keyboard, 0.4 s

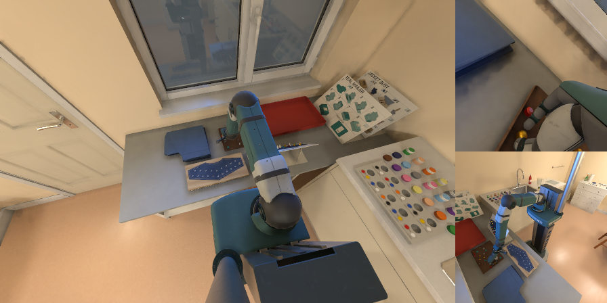R -22 911 637, 0 100 0, -27 0 96, 7, tips 15 30 124, 16 62 126, 7 43 74. Base. Camera 934, 0 86 51, 100 0 0

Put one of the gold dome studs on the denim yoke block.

> f3 x6 thumb 0 0 1 index 0 -2 1 middle -1 1 0
